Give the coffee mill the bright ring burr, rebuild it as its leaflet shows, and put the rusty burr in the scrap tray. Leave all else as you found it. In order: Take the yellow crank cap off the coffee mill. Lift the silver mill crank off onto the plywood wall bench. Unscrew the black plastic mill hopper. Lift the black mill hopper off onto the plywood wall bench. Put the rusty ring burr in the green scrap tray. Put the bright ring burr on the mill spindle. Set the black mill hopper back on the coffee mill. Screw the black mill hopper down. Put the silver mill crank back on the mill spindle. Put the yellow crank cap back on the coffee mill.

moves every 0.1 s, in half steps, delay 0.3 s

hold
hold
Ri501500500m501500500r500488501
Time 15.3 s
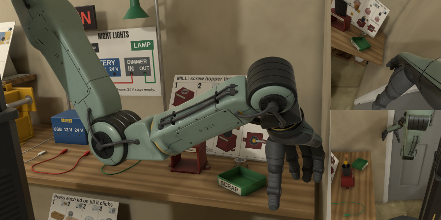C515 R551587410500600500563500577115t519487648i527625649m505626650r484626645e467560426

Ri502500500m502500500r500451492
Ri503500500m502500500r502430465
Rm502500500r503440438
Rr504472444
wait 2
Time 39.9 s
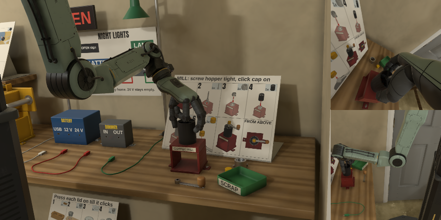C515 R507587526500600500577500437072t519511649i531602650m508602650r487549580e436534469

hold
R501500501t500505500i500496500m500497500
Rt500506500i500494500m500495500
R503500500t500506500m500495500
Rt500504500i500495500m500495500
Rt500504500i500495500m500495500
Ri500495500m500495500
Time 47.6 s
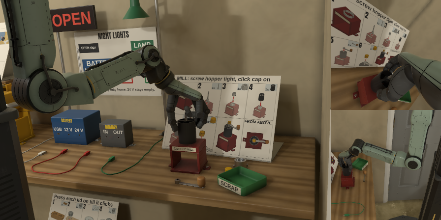C515 R508587526500600500597500523061t520516648i531596650m508597650r487548580e424536450

R500500500499572501500
R500500500497578503500
R501500501499578501500
R500500503499562501500
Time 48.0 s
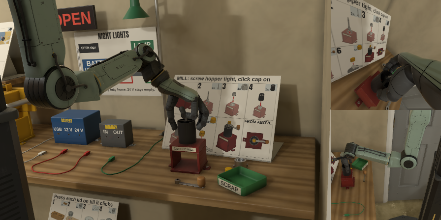C515 R508587526501600501598500481061t520516648i531596650m508597650r487548580e428535456

R499500501497542503500
R499500499497522503500
hold
hold
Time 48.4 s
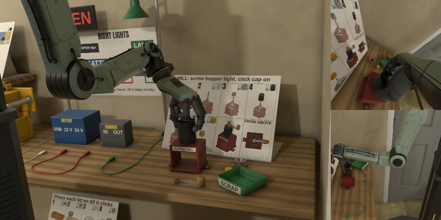C515 R508587526501600500572500430061t520516648i531596650m508597650r487548580e438533472

hold
Rt500502500i500498500m500498500
Rt500505500i500495500m500494500
Rt500509500
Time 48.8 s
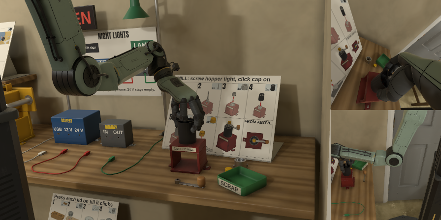C515 R508587526500600500567500426061t520516648i531596650m508597650r487548580e438533473

Rt500499500i500495500m500495500
Rt500499500i499500500m500499500
Rt501516498i499492499m500492498r500500498
Rt502534492i498485497m500485495r500500496
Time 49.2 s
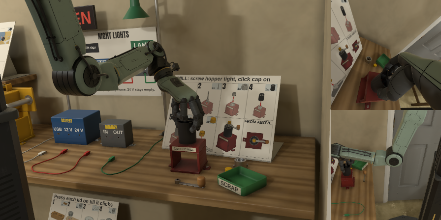C515 R508587526500600499567500426055t520517649i531591650m508592650r487548580e438533473

Rt504544487i498479495m500480493
R500498500500496500500r500500496
R500498500500482500500t503543487i498478495m499478493r500500497
R500498500503464500500r500500497
R501498499503442500500t503540488i498479495m499479493r500500497
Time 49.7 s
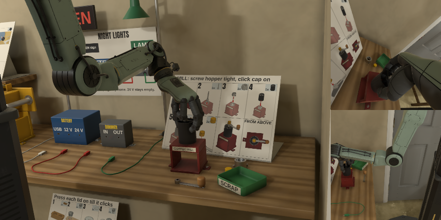C515 R508587526500600499568500427050t520521648i530590650m508591650r487548575e438533473

R500498500500424500500t503536491i499482497m500482495r500501497
R500498500500422500500t503533492i499484497m500484496r500501497
R500498500501426499500t502531493i499485497m500485496r500501497
R501500499501430499500t502529494i498486498m500486496r499501498
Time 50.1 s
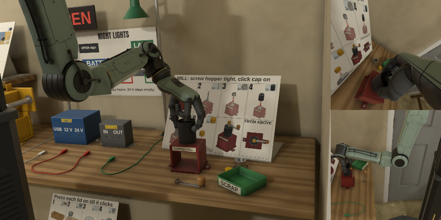C515 R508587526499600500592500461050t519521649i531590650m507590650r487549571e432535462

R501500499503436500500t501527494i499487498m500487496r499501498
R500500500503442500500i499488498r499502499
R500500500501446499500m500488497r500502499
R501500499501446499500t502530493i498486497m500486496
